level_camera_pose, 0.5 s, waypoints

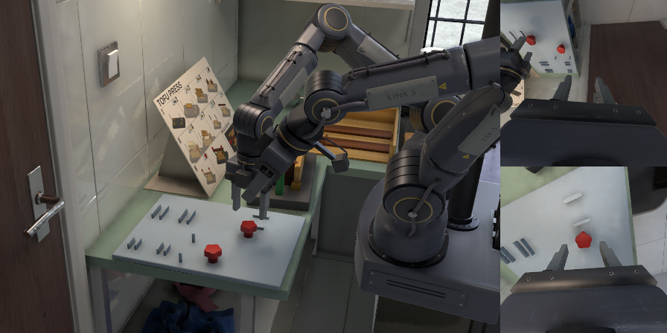R 19 712 1204, -1 100 1, 86 1 -51, 61. L 24 511 940, -47 86 22, -40 2 -92, 46. Base. Camera 1598, 1 45 89, 100 -3 0
R505678551499600501586501449061 L506628485453586522460502408046 B500500500

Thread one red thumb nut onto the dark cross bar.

R504681550500600500586500449061 L505627482452585521463502407046
